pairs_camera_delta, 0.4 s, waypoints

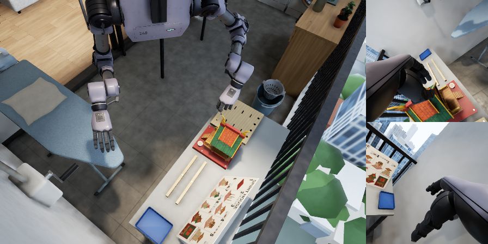R -328 81 1055, -5 82 57, 35 55 -76, 96, tips 15 -12 123, 26 105 124, 5 106 125, -16 106 122, -40 102 103. L 207 -84 1267, -7 52 85, 60 -66 45, 22, tips 15 -28 124, 22 -65 126, 5 -65 125, -11 -40 66, -27 -38 59. Base. Camera 1381, 6 -52 -85

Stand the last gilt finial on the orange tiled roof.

R: position x=+0 y=+0 z=+0 rotation rx=-0.1 ry=+0.0 rz=+0.1 thumb thumb_x=+0 thumb_y=+0 thumb_z=+0 index index_x=+0 index_y=+0 index_z=+0 middle middle_x=+0 middle_y=+0 middle_z=+0 ring ring_x=+0 ring_y=+0 ring_z=+0 little little_x=+0 little_y=+0 little_z=+0 | L: position x=+8 y=-29 z=+76 rotation rx=+0.0 ry=-0.2 rz=+0.2 grip=+1 thumb thumb_x=+0 thumb_y=+1 thumb_z=+0 index index_x=+0 index_y=+0 index_z=+0 ring ring_x=+0 ring_y=+0 ring_z=+0 little little_x=+0 little_y=+0 little_z=+0 | base forward=+0 left=+0 turn_left=+0.0
